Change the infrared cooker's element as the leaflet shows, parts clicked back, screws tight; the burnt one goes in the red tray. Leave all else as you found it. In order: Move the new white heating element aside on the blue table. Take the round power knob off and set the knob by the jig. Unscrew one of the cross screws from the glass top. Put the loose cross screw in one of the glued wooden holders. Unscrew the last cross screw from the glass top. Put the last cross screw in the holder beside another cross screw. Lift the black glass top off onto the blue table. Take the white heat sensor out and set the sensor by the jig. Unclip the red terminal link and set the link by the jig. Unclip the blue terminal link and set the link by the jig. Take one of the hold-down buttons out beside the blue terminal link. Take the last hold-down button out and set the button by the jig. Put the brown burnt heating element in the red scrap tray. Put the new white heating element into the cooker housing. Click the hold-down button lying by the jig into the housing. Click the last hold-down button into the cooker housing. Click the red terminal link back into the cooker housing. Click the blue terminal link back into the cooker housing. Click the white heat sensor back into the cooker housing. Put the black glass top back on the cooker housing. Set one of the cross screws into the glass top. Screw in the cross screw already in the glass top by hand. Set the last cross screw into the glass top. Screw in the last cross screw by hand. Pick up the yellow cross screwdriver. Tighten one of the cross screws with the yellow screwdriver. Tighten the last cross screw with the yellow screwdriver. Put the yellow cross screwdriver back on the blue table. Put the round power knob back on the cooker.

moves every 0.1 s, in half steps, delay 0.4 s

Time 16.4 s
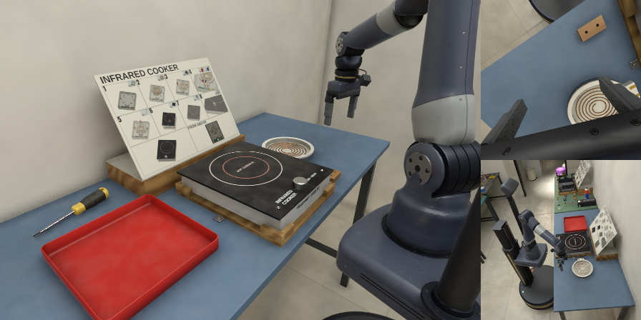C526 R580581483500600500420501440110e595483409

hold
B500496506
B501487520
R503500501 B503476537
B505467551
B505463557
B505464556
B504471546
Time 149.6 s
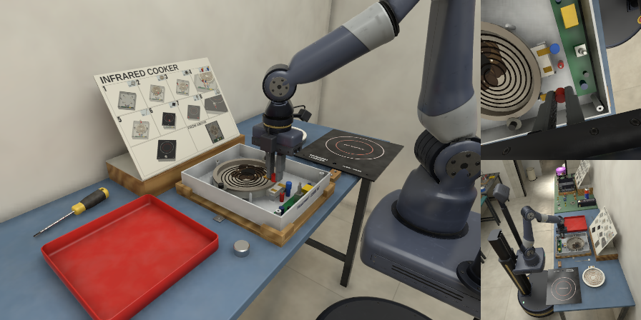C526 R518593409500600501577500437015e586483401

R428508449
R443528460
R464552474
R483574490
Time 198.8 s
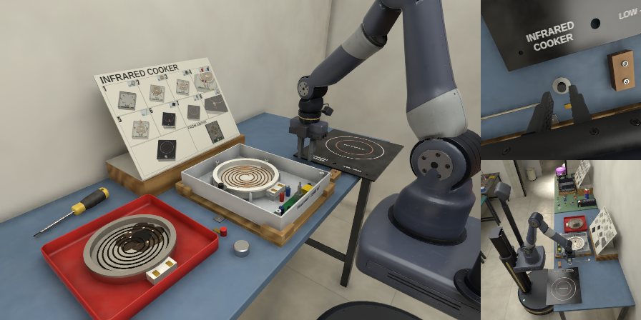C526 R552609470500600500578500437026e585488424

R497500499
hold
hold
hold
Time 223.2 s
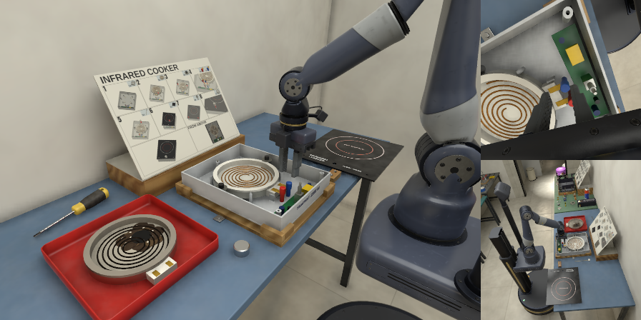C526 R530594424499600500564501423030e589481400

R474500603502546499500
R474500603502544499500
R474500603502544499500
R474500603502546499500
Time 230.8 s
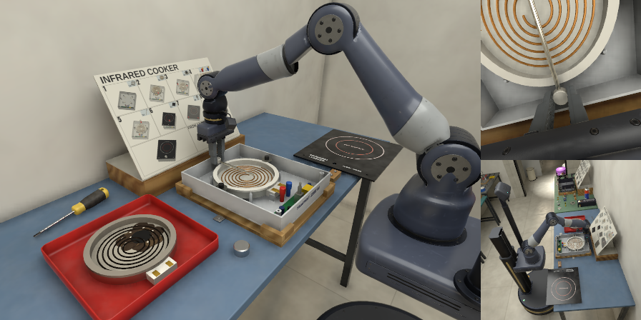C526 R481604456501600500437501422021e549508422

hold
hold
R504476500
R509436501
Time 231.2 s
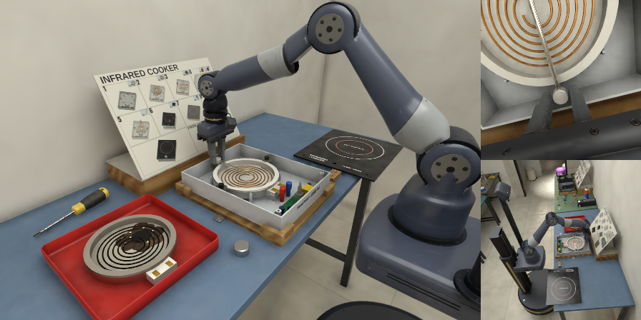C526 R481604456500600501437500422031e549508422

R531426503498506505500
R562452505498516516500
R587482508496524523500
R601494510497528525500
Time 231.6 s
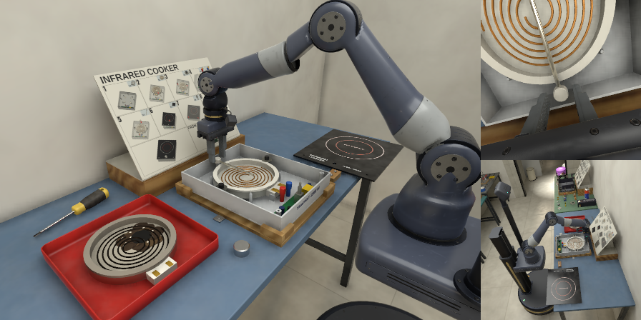C526 R481600456500600501437500422036e549507421

R603500511497528525497
R603502511497528525497
R606500512497528525500
R606500512497528525500
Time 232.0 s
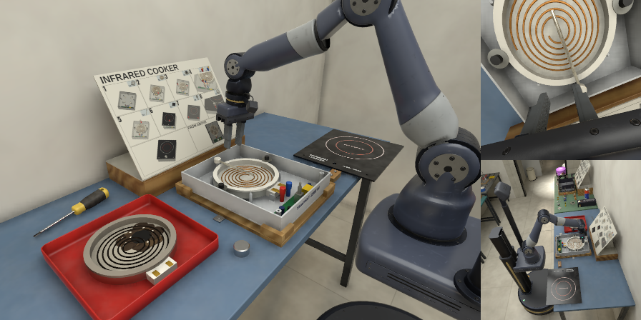C526 R496592457487599500428490431036e564495419

R604500512497526525500
R604500512497526525500
R604500512497528525500
R604500512497528525500
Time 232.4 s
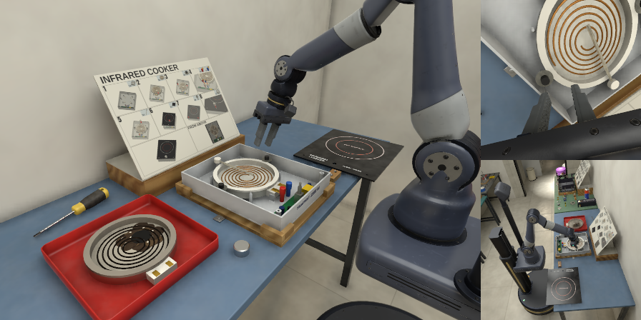C526 R518592460468595502419474448033e584485414

R605500514497528525497
R605500514497528525500
R605500514497528525500
R605500514497528525500
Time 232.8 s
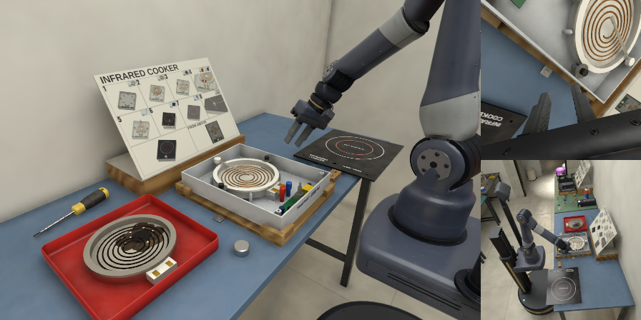C526 R541592462451587509417456466033e599480408

R604500517497526525500
R605500516497526525500
R605500516497528525500
R607498515497528525500
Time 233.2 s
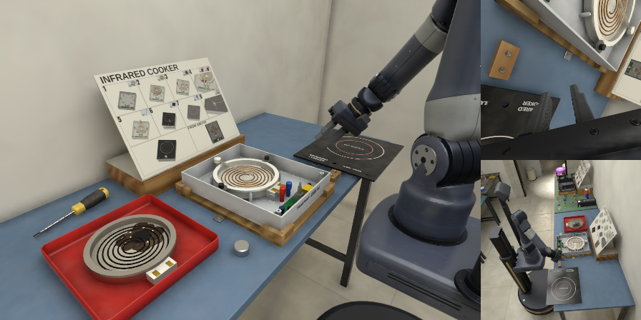C526 R564592465438576519422440485030e607479404

R608498517497526525497
R608500517497526525500
R608500517495528526500
R610500517495526526500
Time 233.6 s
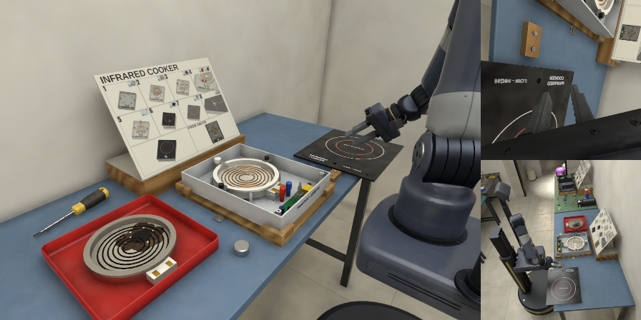C526 R588592468430564532433426501030e614480410

R608502517497526525500
R605506516498528527500
R582528512495522521500
R546564508497510510500
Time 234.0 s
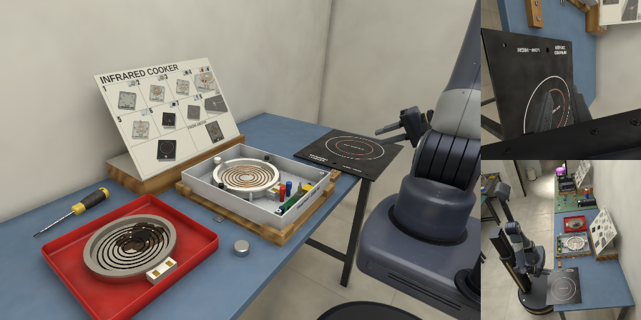C526 R612591471427551546451414515027e629484417

R517566504
R504534500500500500500
hold
hold
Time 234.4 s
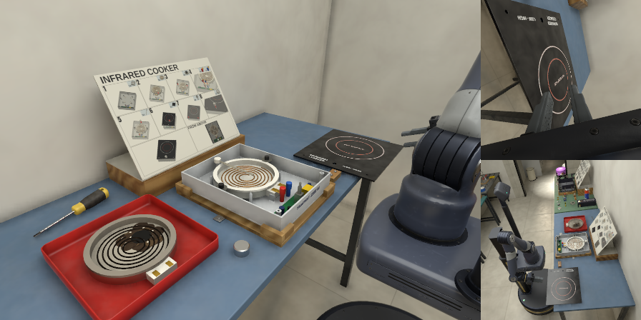C526 R632596473429539558469408524027e647492421

hold
hold
R498500501
R496500501
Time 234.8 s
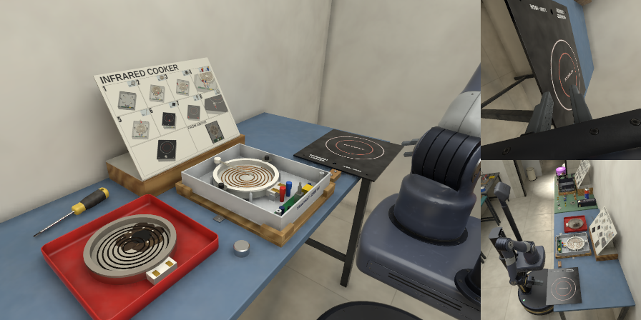C526 R633603473429539558469408524027e656499426

hold
R496500500
hold
R498500501
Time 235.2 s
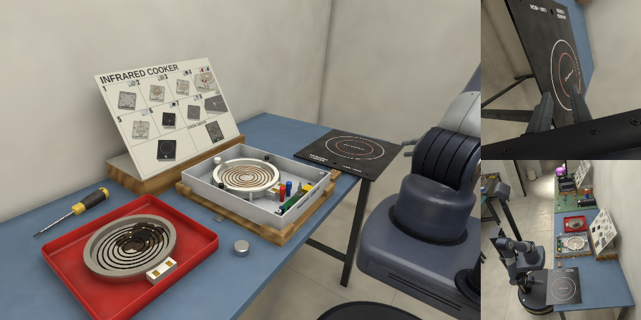C526 R633603474429539558469408524027e655499426

R498504501501500504500
R496530501514502520500
R492556501529502536500
R489562504533502541500
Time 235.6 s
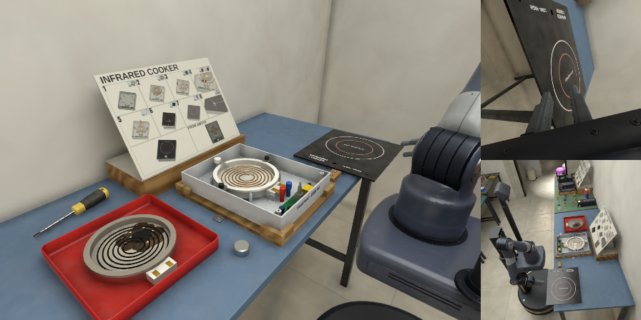C526 R632603474429539558469408524027e655499426

R483554507529502536500
R472532517517502521500
R462512528
R456500535
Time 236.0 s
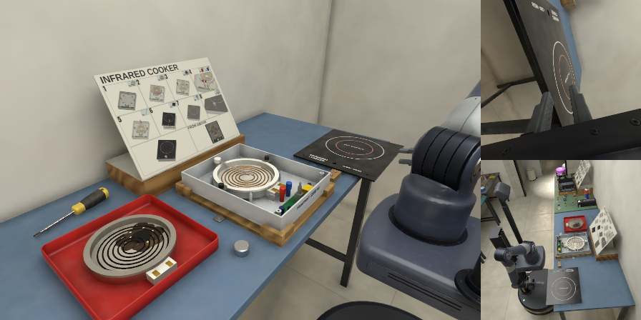C526 R631611474424517562487401511027e667512432

R457500532
R468500523
R482498514500500500473
hold
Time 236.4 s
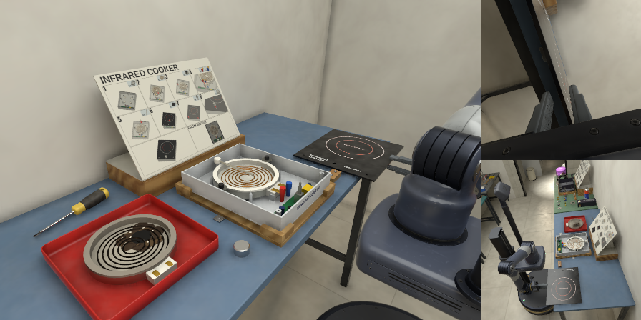C526 R625617479423500564500400500027e675532444

hold
R500500500
hold
hold
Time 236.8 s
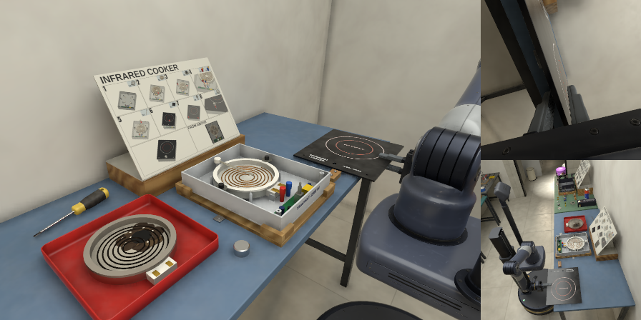C526 R619616484423500564500400500018e668532450

hold
hold
R498472501
R496442501
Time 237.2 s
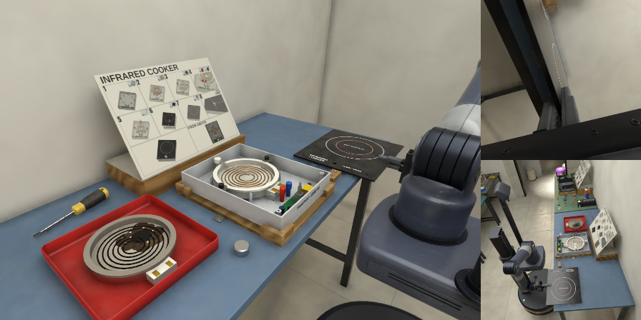C526 R619616484423500564500400500006e668532450

R487416511503496501500
R477406524506490504500
R463412532506486504500
R455424533507484506500
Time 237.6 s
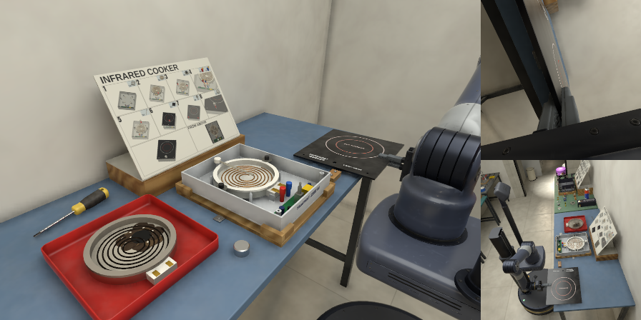C526 R619613484423504564498400503006e667529450

R452444521504474505500
R457462504504466505500
R455472494504464505500
R452476493504466505500
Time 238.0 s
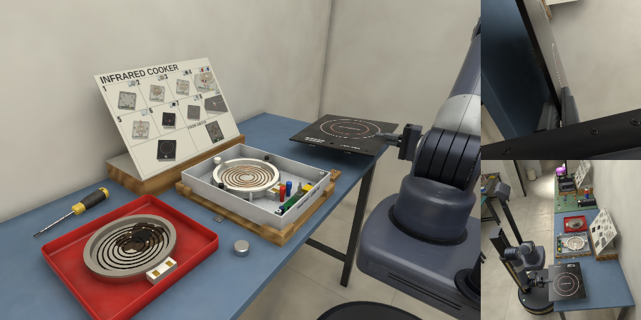C526 R613596489419506558496400503006e654511445

R449478490502466506500
R448478488502466506500
R449480486502466506500
R450482483501466504500
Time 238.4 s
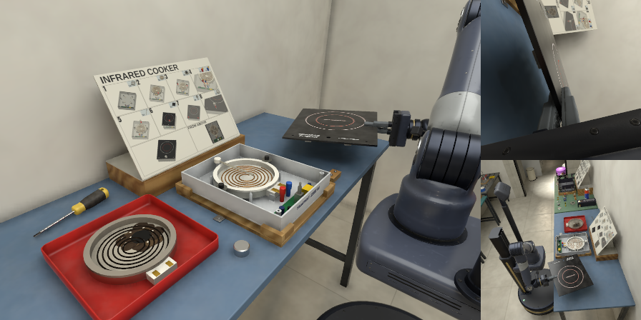C526 R603589491406507535494400502006e644505446

R444482479501466504500
R436480474501464504500
R429482468501464504500
R426484460501466504500
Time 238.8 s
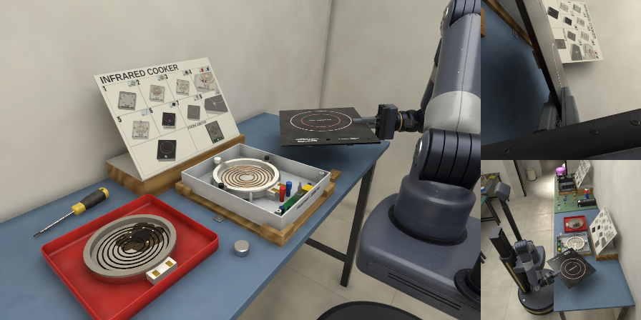C526 R592585488401508507492400501006e636504450

R425486459501466502500
R427488456499464503500
R427490456499464503500
R429490457499466503500
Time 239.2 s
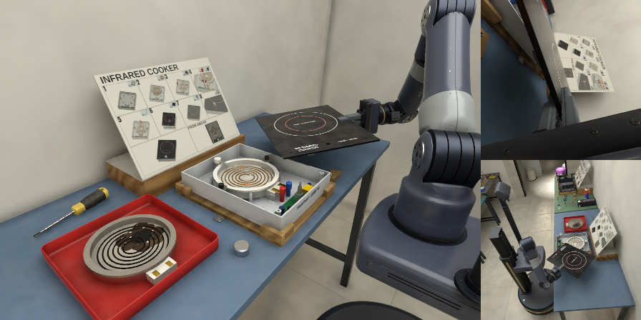C526 R577583482403512478488401497006e625503452

R428490455501466502500
R428492455499468503500
R427492456497474503500
R426496454497480503500
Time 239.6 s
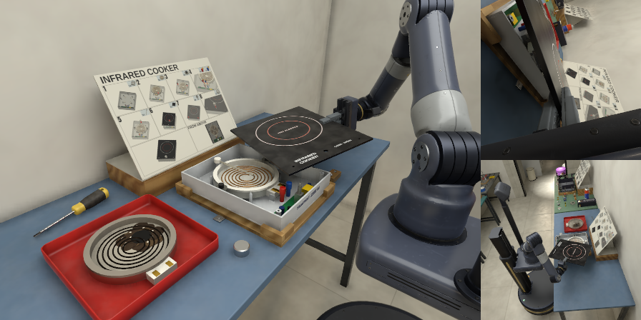C526 R561581473414516452486401492006e612502453

R426498454497484503500
R426498454495486504500
R426500454495484504500
R432500458497484503500
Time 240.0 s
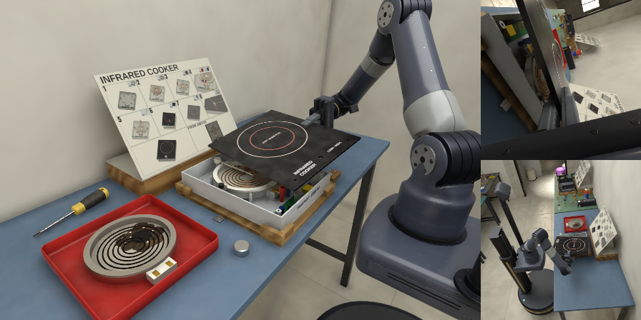C526 R544581464428520434485402487006e598502452

R460498475
R488496492
hold
R503494501
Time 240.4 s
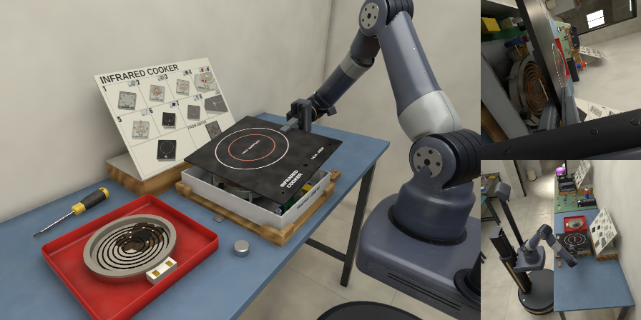C526 R528582454437521425486402484006e586503450

R502494499492500507500
hold
R504504499492500507500
R503520497
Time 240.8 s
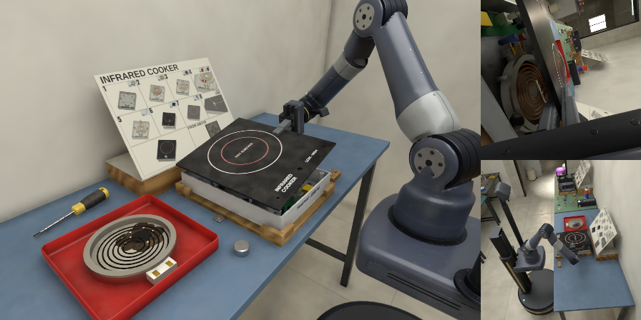C526 R524582452438522424486402483006e582503448

R503528497
R503522497493498505500
R501510497503500497510
R500500496513502489500
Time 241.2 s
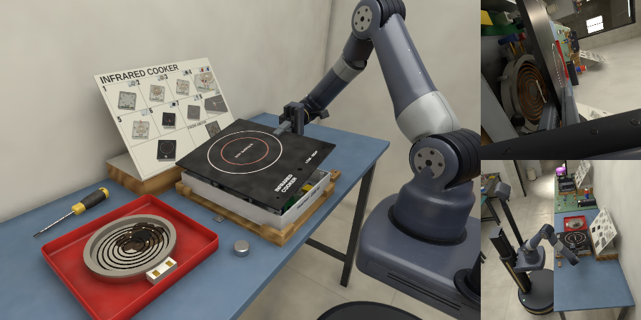C526 R524584452438519424488402485006e582504450

R500496494520500486512
R501500497523500482500
R503502501526500479505
R503502501526500479500
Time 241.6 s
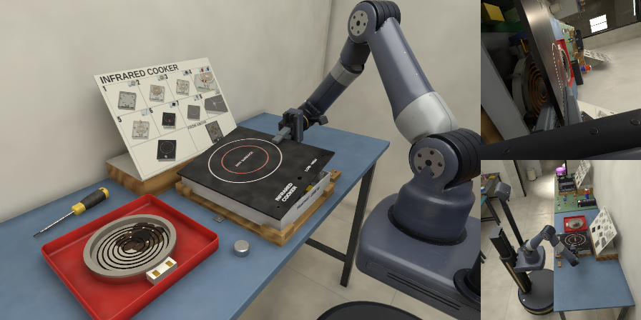C526 R524589451439524425485403481016e581507452

R506502504525500481504
R509504507522500485500
R512510515516500487500
R516520517
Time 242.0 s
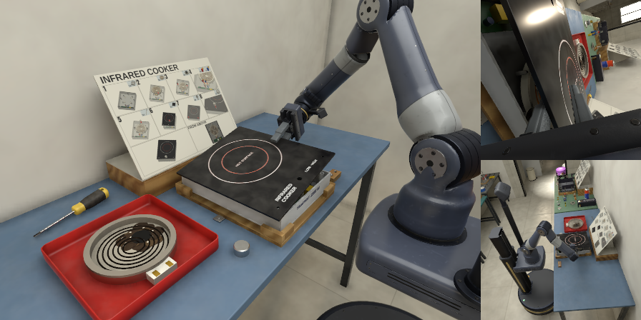C526 R524589451444546431471411465028e582499444

R516526519
R516532517
R512530515
R510522509
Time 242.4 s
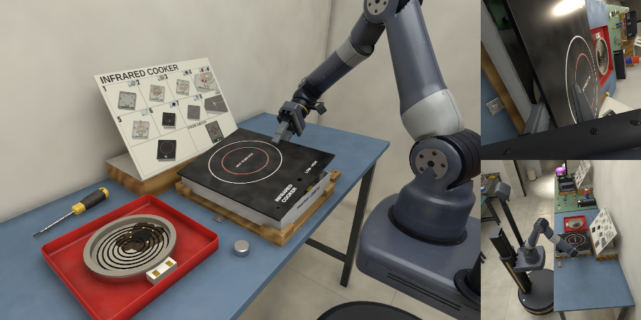C526 R526592453450560438462420453032e583495438

R510512509
R513504512
R518492519
R521480526
